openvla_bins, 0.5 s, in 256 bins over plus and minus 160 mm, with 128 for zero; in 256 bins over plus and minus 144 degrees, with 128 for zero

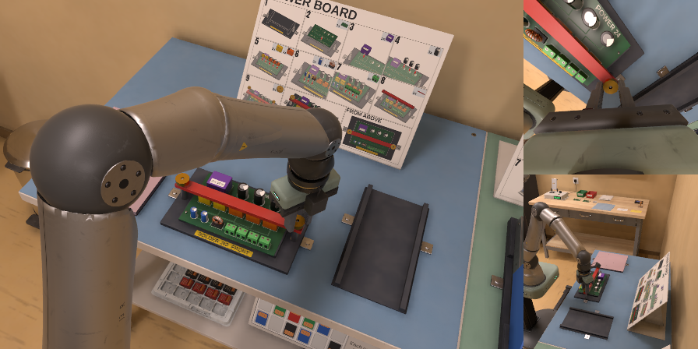R 67 85 854, -6 65 76, 87 -34 36, 27. Base. Camera 760, 6 -65 -76

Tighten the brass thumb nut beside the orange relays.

128 128 128 125 162 169 0 128 128 128
